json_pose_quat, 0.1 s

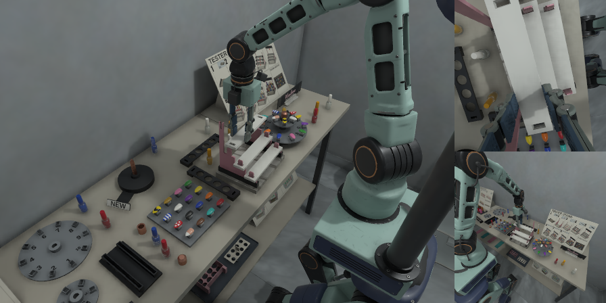R 448 -27 170, 0 0 -100, -100 -7 0, 39. Base. Camera -26 653 796, 47 -60 -65, -79 -61 0
{"arm": {"position": [0.448, -0.027, 0.170], "rotation": [0.002, 0.732, -0.681, 0.000], "gripper": 0.039}, "base": [0.000, 0.000, 0.000]}

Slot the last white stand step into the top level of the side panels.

{"arm": {"position": [0.450, -0.027, 0.170], "gripper": 0.031}}
